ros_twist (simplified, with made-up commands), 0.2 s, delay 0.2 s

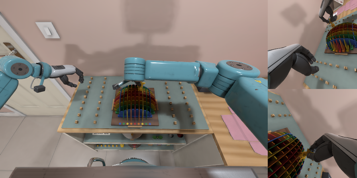R 487 -29 207, 6 -27 -96, 99 12 2, 0, tips 15 38 124, 21 52 125, 5 52 125. L 480 283 215, 10 -9 -99, -75 65 -14, 19, tips 15 -30 124, 21 -64 125, 4 -64 125. Base. Head 0 52. Camera 122 0 624, 61 0 -79, 0 -100 0

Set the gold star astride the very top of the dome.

right_twist: {linear: {x: -0.008, y: 0.011, z: 0.000}, angular: {x: 0.00, y: -0.01, z: -0.01}}
right_gripper: {position: 0.000}
right_thumb: {thumb_x: 0.000, thumb_y: 0.000, thumb_z: 0.000}
right_index: {index_x: 0.000, index_y: 0.000, index_z: 0.000}
right_middle: {middle_x: 0.000, middle_y: 0.000, middle_z: 0.000}
left_twist: {linear: {x: 0.000, y: 0.000, z: 0.000}, angular: {x: 0.00, y: 0.00, z: 0.00}}
left_gripper: {position: 0.019}
left_thumb: {thumb_x: 0.000, thumb_y: 0.000, thumb_z: 0.000}
left_index: {index_x: 0.000, index_y: 0.000, index_z: 0.000}
left_middle: {middle_x: 0.000, middle_y: 0.000, middle_z: 0.000}
cmd_vel: {linear: {x: 0.000, y: 0.000}, angular: {z: 0.00}}
head: {pan: 0.00, tilt: 0.00}
